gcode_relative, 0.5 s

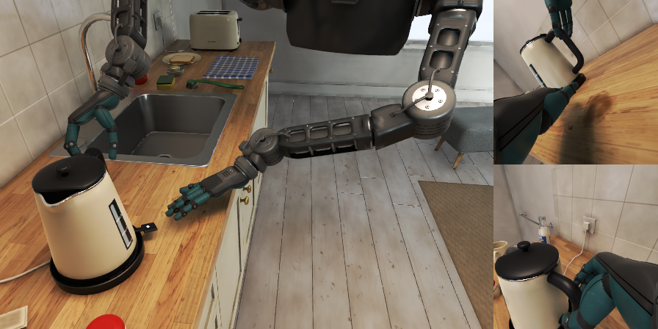R 632 -385 1089, 38 35 -86, 69 -73 1, 41, tips 15 18 125, 21 74 126, 4 72 125, -12 73 122. L 524 -204 898, 30 -22 -93, -76 53 -37, 28, tips 55 -104 75, 26 -140 101, 5 -153 102, -18 -145 97. Camera 1070 143 1473, -76 -33 -56, -39 92 -2

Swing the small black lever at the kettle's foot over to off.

T1 G91 G1 X0.1 Y0.1 Z0.0 A0.0 B0.0 C0.0 S21.6
T1 M100 (thumb) 0.2 8.8 0.1
T1 M100 (index) 0.0 -10.4 0.0
T1 M100 (middle) 0.0 -7.9 0.0
T1 M100 (ring) 0.0 -8.0 0.0
T2 G91 G1 X10.0 Y-6.5 Z-26.6 A0.0 B0.0 C0.0 S27.6
